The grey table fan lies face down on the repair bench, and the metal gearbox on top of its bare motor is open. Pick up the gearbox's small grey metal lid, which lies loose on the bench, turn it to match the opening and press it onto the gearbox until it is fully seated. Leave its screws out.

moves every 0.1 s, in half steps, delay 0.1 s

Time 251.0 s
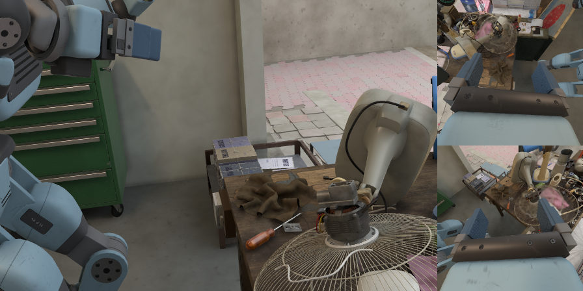C522 R470524404557533575581495441094e385589366 L489505579522546414403519485094e412539669

hold
R505508503500502502500
R512518509499504504497
R525534519497506507500
R535550529498508509500
R544564539498510511500
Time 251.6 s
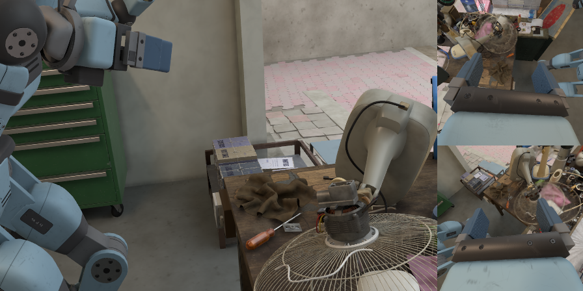C522 R474529407558536573579498438091e385590366 L489505579522546414403519485094e412539669

R548572549497512513495
R549576554495514515500
R546576559495514515497
R545574562497514515500e520510514
R543572564497514515497e529514520
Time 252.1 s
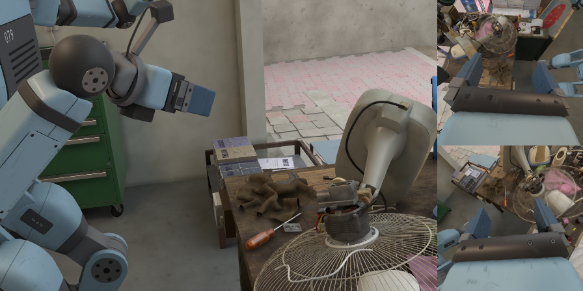C522 R487549422561546565571506430083e385591368 L489505579522546414403519485094e412539669

R544570566497514515500e534516525
R542570566497514515500e538518532
R540570567496514517500e540522540
R540572569496514517495
R540570569497514515500
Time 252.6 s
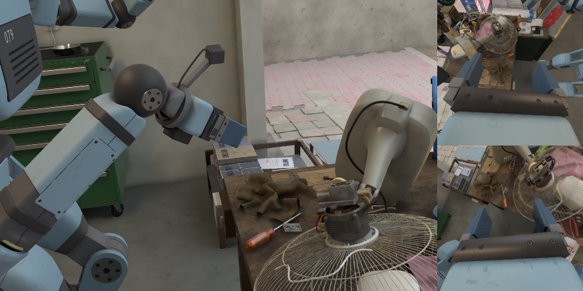C522 R499569440560558555559514421075e395596376 L489505579522546414403519485094e412539669

R538572569497514515500
R536572570497514515500
R536570568495514515495
R536572568495514515500
R536572568497514515497
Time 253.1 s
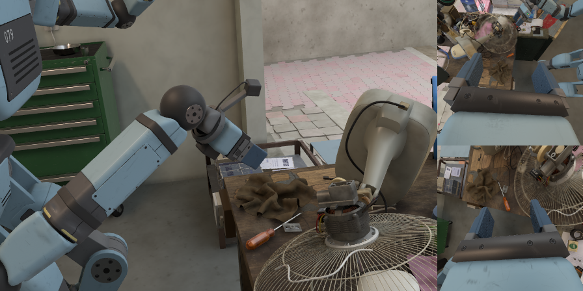C522 R510589459558568545546519413070e406604391 L489505579522546414403519485094e412539669

R534574566497514515500e528524576
R534574566497514515500
R531576565495514515500
R533576562495514515495
R532580560497514515500
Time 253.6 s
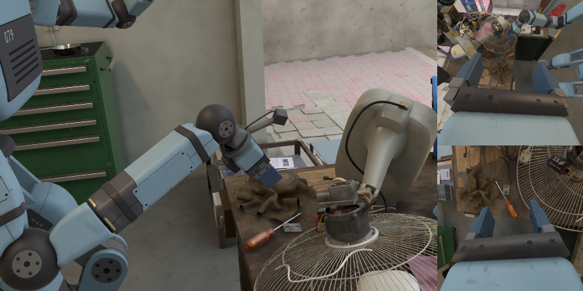C522 R520610477552577536531521407062e414609411 L489505579522546414403519485094e412539669

R530582561497512515497e532498550
R529582557497512515500e548480520
R528584551497512513500e558468503
R526580541498510511500e549472509
R522572534500506508500e540478511
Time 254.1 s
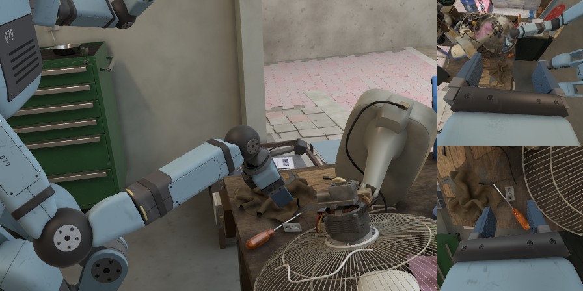C522 R528633493545585527517522404059e425606422 L489505579522546414403519485094e412539669

R516554523499504504500e529484510
R511536512e514492509
R506518507
hold
R500500500
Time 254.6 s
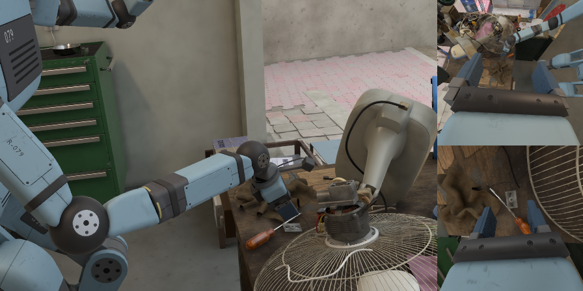C522 R532644497543587526514522403059e432603425 L489505579522546414403519485094e412539669

hold
R500500500500500500496
R505506503500500502500
R513514505502500502490
R523524509503502503500
R529536512503502505494
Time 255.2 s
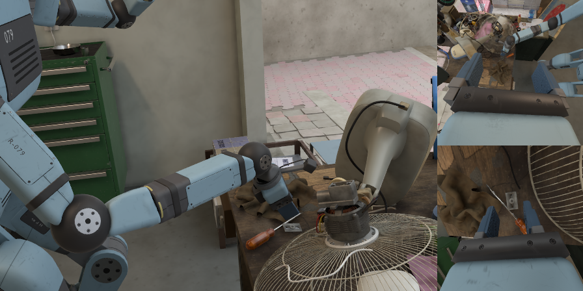C522 R533645498543587526514523404046e433602426 L489505579522546414403519485094e412539669

R530544514503500505500
R523548511503500505500
R512540509
R504528507
R499518504
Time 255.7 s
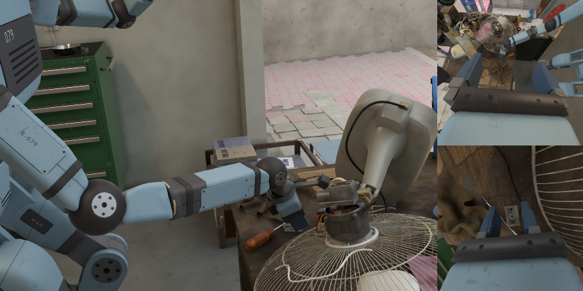C522 R539657501539588528512526404040e438600435 L489505579522546414403519485094e412539669

R497514503
R497510503
hold
hold
R500500500500500500460
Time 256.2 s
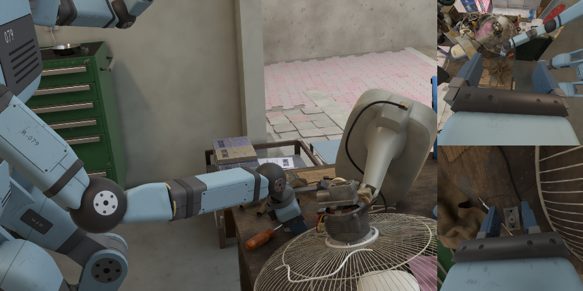C522 R539660502539588528512526404040e438600437 L489505579522546414403519485094e412539669

hold
hold
hold
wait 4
R502484498
R501466494500502498500e505494476
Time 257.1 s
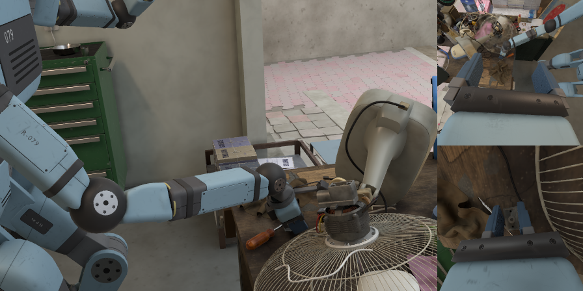C522 R539660502539588528512526404028e438600437 L489505579522546414403519485094e412539669

R502444489497508495500e510490461
R502426483492512492500e515482449
R502414471487518489500e527468436
R501408461485524487500e537452428
R503408452484526485500e543440427
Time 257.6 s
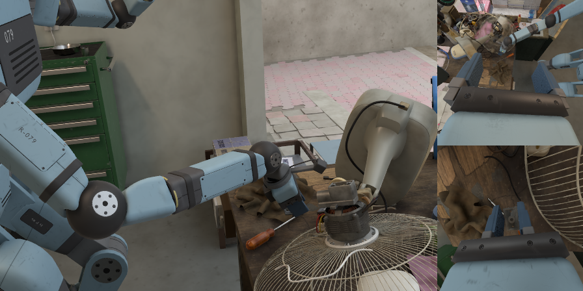C522 R539643498547586519504519402028e441596425 L489505579522546414403519485094e412539669

R504412446482526484500e546432430
R503416440482526484500e545424434
R502416436482526484500e543416439
R502418430482526484500e540412444
R502422426482528484500e537408448
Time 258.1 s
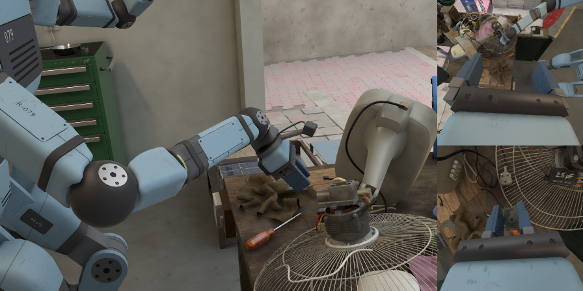C522 R540619482561579491481504402028e452576406 L489505579522546414403519485094e412539669

R503424421482528484500e534404453
R503430421482526486500e528406459
R502440426485524487500e521414465
R501452434487520489500e514426472
R501466451490514492500e508446480
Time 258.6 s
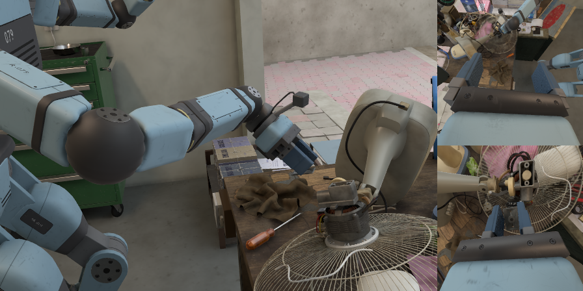C522 R539600462567565464458493410028e460552393 L489505579522546414403519485094e412539669

R501478469493510495500e506466492
R501492485
R501498496498502498500
hold
R500500500
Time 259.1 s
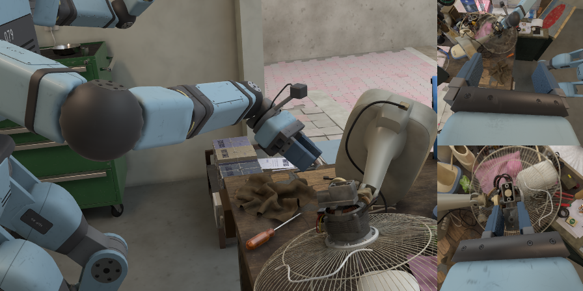C522 R539594454566560455450490414028e461544390 L489505579522546414403519485094e412539669

R502500500
R515498494
R530498487
R545500482
R552504478498500500500
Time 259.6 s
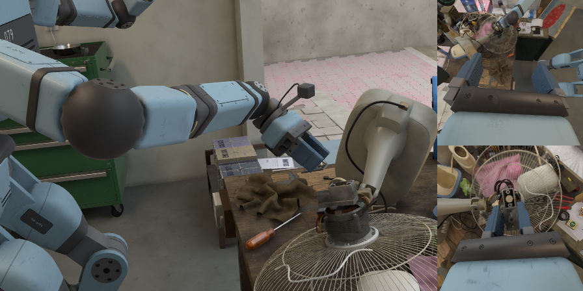C522 R544594452566560455450490414028e461544390 L489505579522546414403519485094e412539669

R547512479
R537518481
R522518487
R508514492
R503512495e502494502
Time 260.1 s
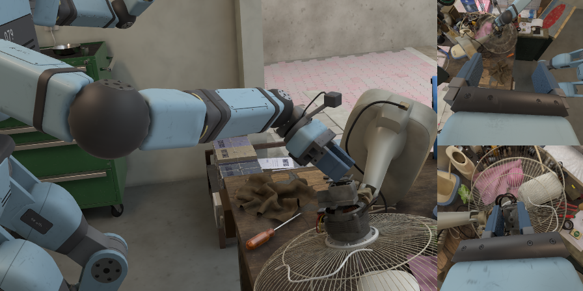C522 R554598447566559454450489414028e463544393 L489505579522546414403519485094e412539669

R503512497e508488506
R502510500e508488506
R502512498e505490503
R503512497
hold
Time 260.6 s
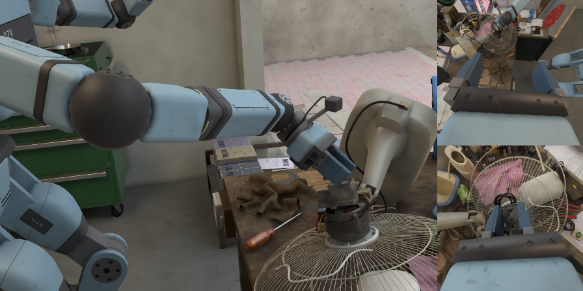C522 R554599447566559454450489414028e464542394 L488505579522546414403519485094e412539669

hold
R502508498
R502506500500500500510
R502506500500500500509
hold
hold
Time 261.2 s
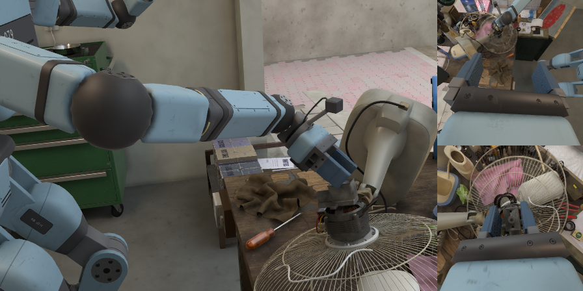C522 R554600447566559454450489414038e464542394 L489505579522546414403519485094e412539669

R498496500
R495486503
R492476508500500500506
R481466515
R470460521500500500532
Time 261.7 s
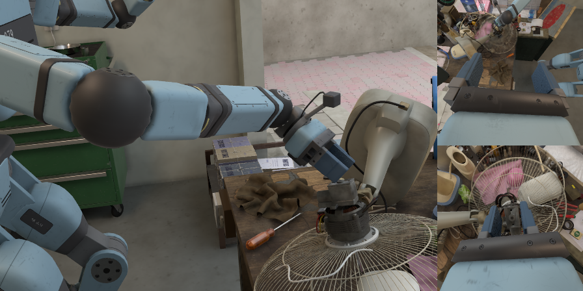C522 R553597448566559454450489414037e464541393 L489505579522546414403519485094e412539669

R450460532
R436466541500500500523
R438474541
R446478535500502500507e505488505
R462484523e508480506
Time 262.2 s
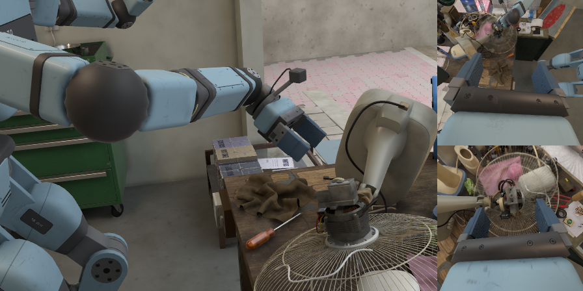C522 R538587458567559454451489414094e463538391 L489505579522546414403519485094e412539669

R477488516e505484503
R489496507e502492502
R496500501
hold
hold
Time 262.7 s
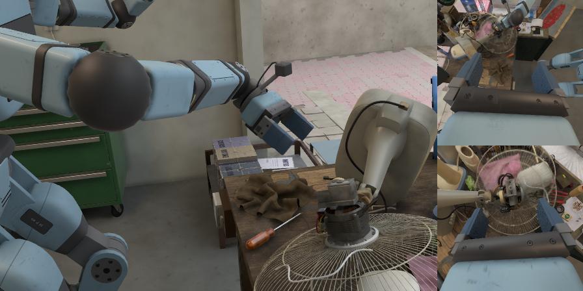C522 R534585460566559454450489414094e464535392 L489505579522546414403519485094e412539669

hold
hold
R500500500
hold
hold
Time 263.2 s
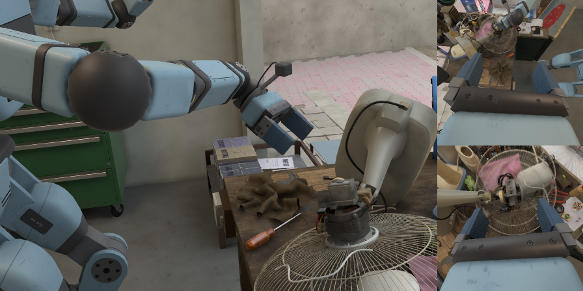C522 R534585460566559454450489414094e464535392 L489505579522546414403519485094e412539669

done
